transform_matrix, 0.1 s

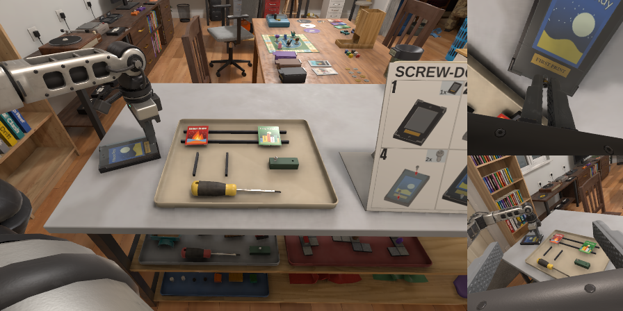R 375 -107 440, 24 96 -15, 97 -25 -5, 110. L 386 509 42, 0 0 -100, 36 93 0, 8. Base. Head 34 43. Camera 108 47 431, 60 41 -68, 57 -82 0
right matrix: 0.088 0.967 0.237 0.375 0.128 -0.247 0.960 -0.107 0.988 -0.054 -0.146 0.440; gripper: 0.110
left matrix: -0.933 0.360 0.003 0.386 0.360 0.933 0.003 0.509 -0.002 0.004 -1.000 0.042; gripper: 0.008
base: 0.000 0.000 0.000
head: 0.602 0.750

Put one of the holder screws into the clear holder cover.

left matrix: -0.933 0.361 0.003 0.386 0.361 0.933 0.003 0.509 -0.002 0.004 -1.000 0.037; gripper: 0.000
head: 0.603 0.749
